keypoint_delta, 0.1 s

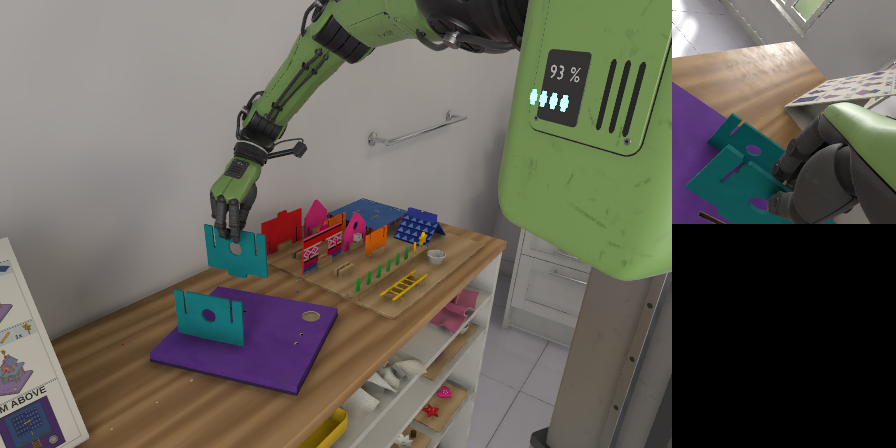R -178 381 834, -12 99 1, -37 -3 -93, 0, tips 15 39 124, 24 54 126, 6 54 125, -10 42 56. Base. Camera 1439, 1 39 92, 100 -3 0

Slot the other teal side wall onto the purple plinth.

R501497492495499494497498493t501510496i499494498m500495498r500500500 B500500500
